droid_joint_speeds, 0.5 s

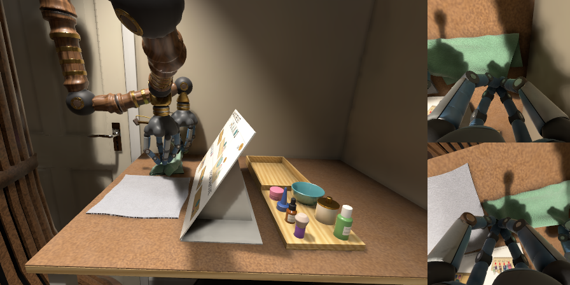R joints 15 60 -115 101 53 -72 77, 448 107 62, 2 6 -100, 93 37 4, 20, tips 0 -23 179, 11 0 180, 0 17 178, -5 -1 182. L joints -13 -1 16 107 0 -107 -61, 527 268 61, 0 0 -100, -53 85 0, 1, tips 0 10 180, 11 2 169, 5 -10 179, -8 -6 177. Torso joints 663. Base. Camera 505 -675 349, 17 95 -27, 99 -17 4

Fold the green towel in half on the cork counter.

[0.00, 0.00, 0.00, 0.00, 0.00, 0.00, 0.00, 0.94, 0.000, 0.017, 0.000, -0.008, 0.000, 0.004, 0.000, 0.002, 0.001, -0.005, 0.001, 0.002, 0.00, 0.00, 0.00, 0.00, 0.00, 0.00, 0.00, 1.00, 0.000, 0.000, 0.000, 0.000, 0.000, 0.000, 0.000, 0.000, 0.000, 0.000, 0.000, 0.000, 0.000, 0.000, 0.000, 0.000]
